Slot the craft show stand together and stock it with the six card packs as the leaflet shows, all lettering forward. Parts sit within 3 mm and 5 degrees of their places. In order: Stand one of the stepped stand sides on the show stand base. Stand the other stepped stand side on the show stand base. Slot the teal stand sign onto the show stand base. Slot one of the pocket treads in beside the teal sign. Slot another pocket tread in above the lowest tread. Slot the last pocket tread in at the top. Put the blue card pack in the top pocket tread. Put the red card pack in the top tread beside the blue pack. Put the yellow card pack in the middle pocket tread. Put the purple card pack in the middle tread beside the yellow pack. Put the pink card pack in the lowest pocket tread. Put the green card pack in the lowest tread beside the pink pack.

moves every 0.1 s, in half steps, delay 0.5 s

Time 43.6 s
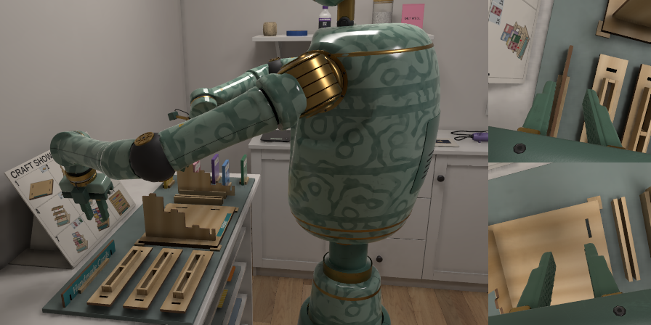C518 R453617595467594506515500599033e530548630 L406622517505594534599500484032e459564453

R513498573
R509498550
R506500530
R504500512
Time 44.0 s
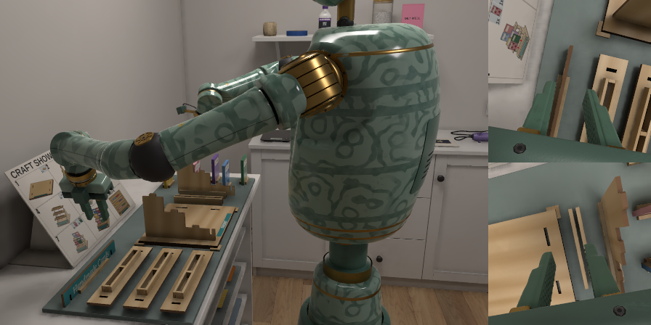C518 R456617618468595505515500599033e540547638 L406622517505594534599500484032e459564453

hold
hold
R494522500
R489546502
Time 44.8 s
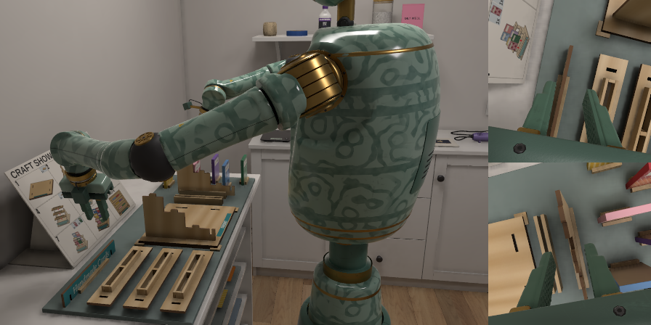C518 R458619630468595505516500599033e544548640 L406622517505594534599500484032e459564453

R501546498
R500534500
R500518500
hold
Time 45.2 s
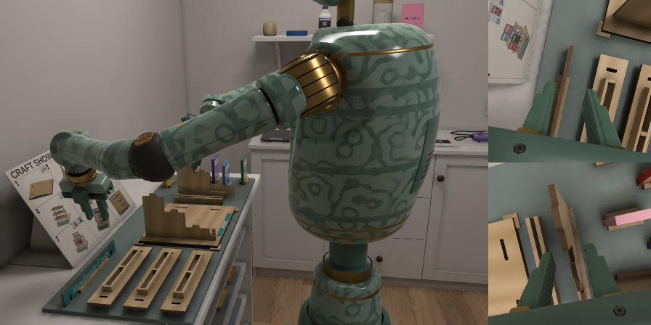C518 R456633631469595505516500599033e541555636 L406622517505594534599500484032e459564453

hold
R503500499500500500484
hold
hold
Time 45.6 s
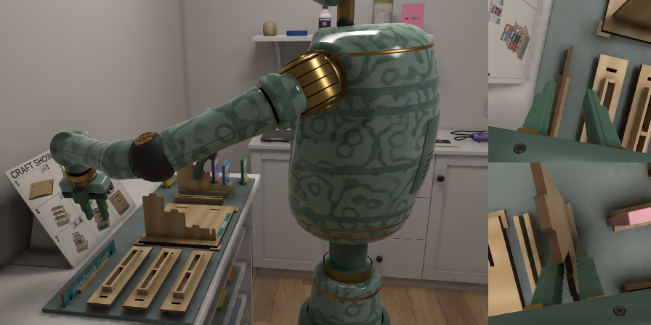C518 R456641630469595505515500599015e539560633 L406622517505594534599500484032e459564453

hold
hold
hold
R502478501
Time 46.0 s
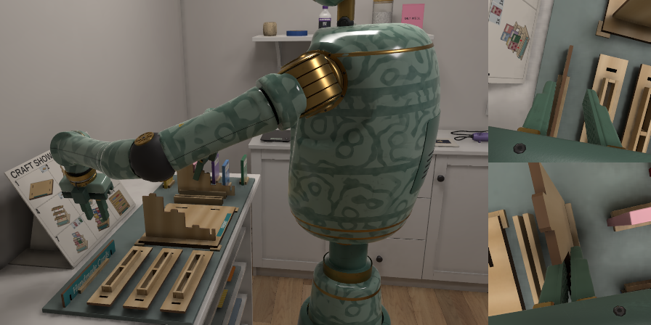C518 R456641630469595505515500599005e539560634 L406622517505594534599500484032e459564453

R500454500
R498436493
R499434480
R497458452
R492490420500500500500
R490512408
R491520411
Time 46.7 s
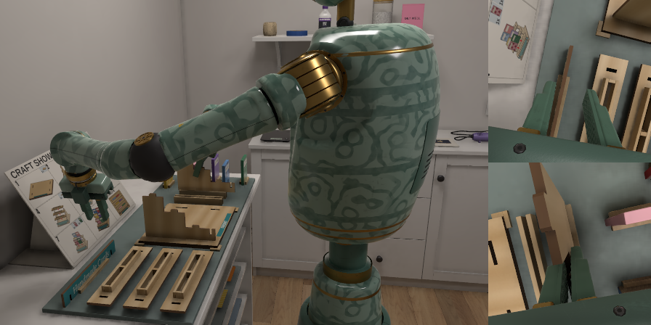C518 R456635630469595505515500599005e541555636 L406622517505594534599500484032e459564453

R495524419
R495522430
R496522449
R499522468
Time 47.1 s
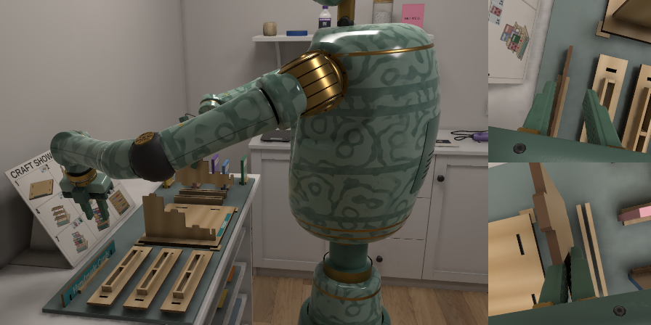C518 R455628618469595505516500599005e537554634 L406622517505594534599500484032e459564453

R501514485
hold
R500498500
hold
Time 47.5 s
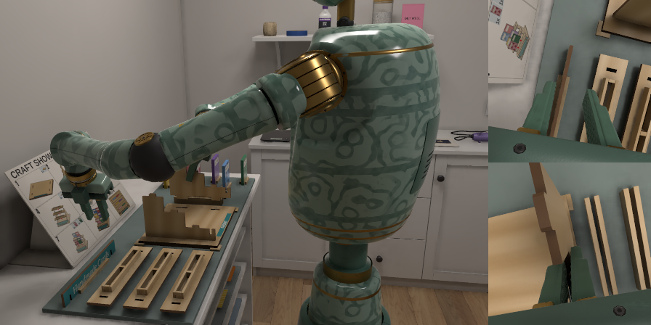C518 R453633601469595505515500599005e531558628 L406622517505594534599500484032e459564453

R501498498
R501502496
R500508496
R499510497
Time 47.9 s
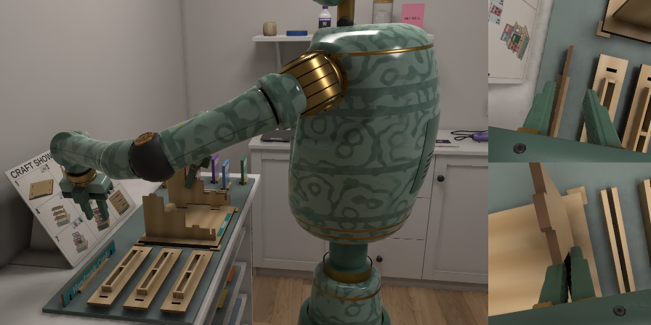C518 R453636598469595505515500599005e531559627 L406622517505594534599500484032e459564453

R501506498
R502504501
hold
R502502505
R503502508
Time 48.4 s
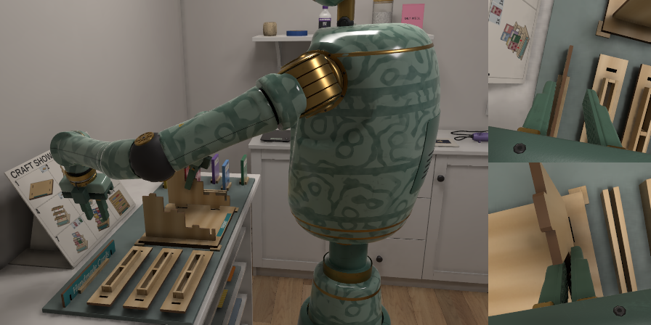C518 R453637598469595505515500599005e530560626 L406622517505594534599500484032e459564453

R503502510
R503504508
R502506505
R501510503
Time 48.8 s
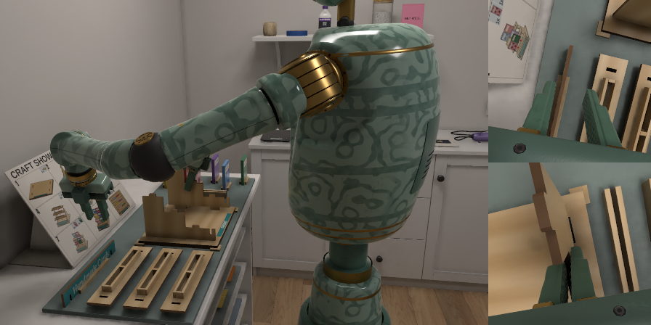C518 R453638598469595505515500599005e531560626 L406622517505594534599500484032e459564453

R500510500
R500510500
hold
hold
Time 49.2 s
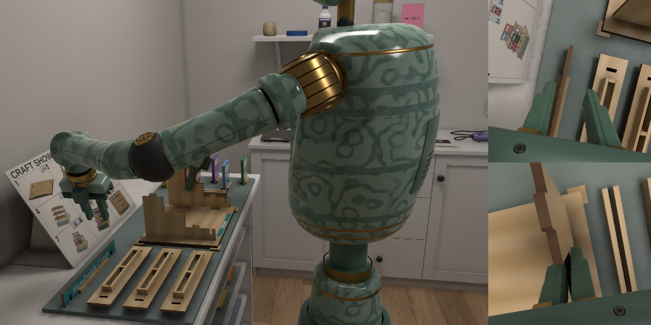C518 R454639599469595504515501599005e531561626 L406622517505594534599500484032e459564453

R501502503502500501524
hold
hold
R501498498
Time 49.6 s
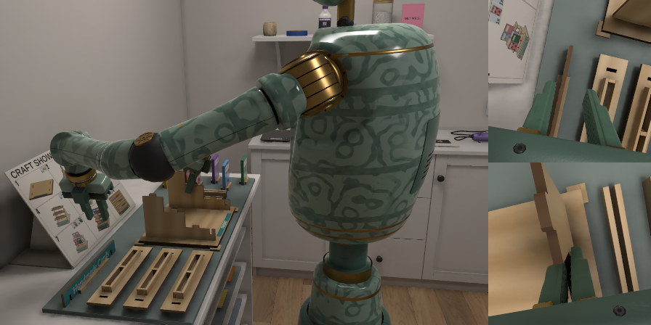C518 R453641598469595504515500599005e531562625 L406622517505594534599500484032e459564453

hold
hold
hold
hold
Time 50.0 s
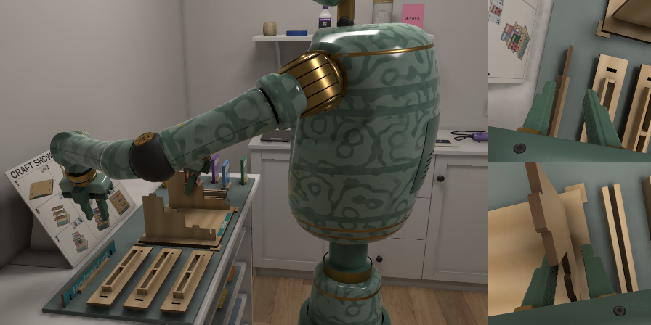C518 R453641599469595505515500599029e531562625 L406622517505594534599500484032e459564453

hold
R500478500 L498514489
R502454501500500500508 L497532475
R505436508 L493550463
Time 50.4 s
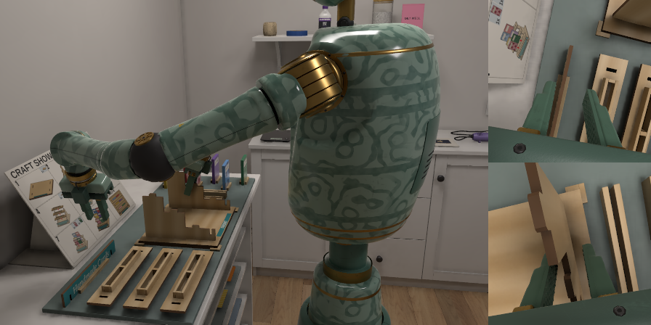C518 R453641599469595505515500599029e531562625 L406622517505594534599500484032e459564453

R510428519500502500522 L491560456
R517426539e524450539 L492566454502502501500
R524428554500500500523e535450543 L490564458
R528430562499500502500e547454546 L491560467
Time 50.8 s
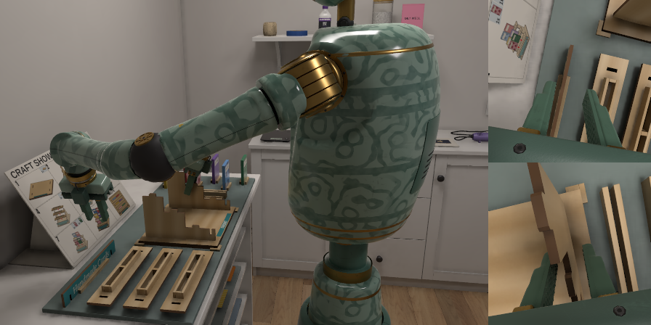C518 R453638599468595505515500599034e531559627 L405624516506594534599500484032e460565453

R528432562499500502519 L497556480499500502484
R529438560 L500546489
R524444554500500500508 L499532497499498502477
R519458541 L500516500
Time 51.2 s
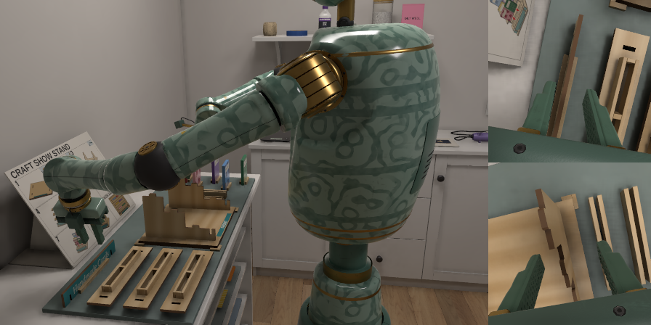C518 R456623605468595506516499599074e536549635 L403638506506594535599500483032e462570453

R512472526500502500500
R503488514
R499496504500500500500
hold
